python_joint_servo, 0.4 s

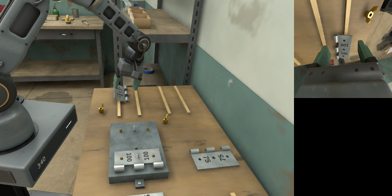R joints -44 32 99 9 63 102, 350 319 936, -27 -7 -96, -85 -45 27, 76. Torso joints 503. Base. Camera 506 -398 1319, -8 85 -52, 99 11 3
arm.servo_j([-0.774, 0.566, 1.726, 0.153, 1.100, 1.776])
arm.gripper.move(0.076)
torso.move(0.503)
base.move(0.000, 0.000, 0.000)

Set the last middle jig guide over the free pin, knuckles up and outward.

arm.servo_j([-0.871, 0.686, 1.607, 0.205, 1.120, 2.051])
base.move(0.000, 0.000, 0.001)
